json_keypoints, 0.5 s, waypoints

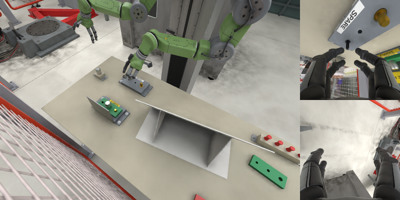R 306 -560 116, 13 -42 -90, 36 -83 43, 126, tips 18 -74 147, 18 74 147, -18 74 147, -18 -74 147. L 319 -80 71, 43 -34 -83, 62 79 0, 26, tips 18 20 146, 18 -22 146, -18 -20 147, -18 19 147. Base. Camera 633 427 643, -41 -41 -82, -72 69 1
{"right": {"points": [290.6, -509.7, 223.6, 280.1, -499.2, 83.9, 332.4, -620.0, 147.3], "thumb": [18.4, -73.9, 146.6], "index": [18.4, 73.8, 146.7], "middle": [-18.4, 73.8, 146.7], "ring": [-18.4, -73.8, 146.7]}, "left": {"points": [266.4, -39.0, 171.1, 332.7, -62.2, 71.1, 304.3, -98.5, 71.3], "thumb": [18.2, 20.0, 146.4], "index": [18.4, -22.2, 146.2], "middle": [-18.4, -19.6, 146.8], "ring": [-18.4, 19.4, 146.7]}, "base": [0.0, 0.0, 0.000]}

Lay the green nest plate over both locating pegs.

{"right": {"points": [290.6, -509.8, 223.5, 280.1, -499.4, 83.8, 332.4, -620.1, 147.3], "thumb": [18.4, -73.8, 146.7], "index": [18.4, 73.6, 146.7], "middle": [-18.4, 73.6, 146.7], "ring": [-18.4, -73.6, 146.7]}, "left": {"points": [349.3, 23.6, 233.4, 410.7, 5.2, 129.4, 387.3, -34.8, 133.0], "thumb": [18.2, 22.0, 146.4], "index": [18.4, -21.7, 146.2], "middle": [-18.4, -21.7, 146.8], "ring": [-18.4, 22.4, 146.8]}, "base": [0.7, -0.4, -0.001]}
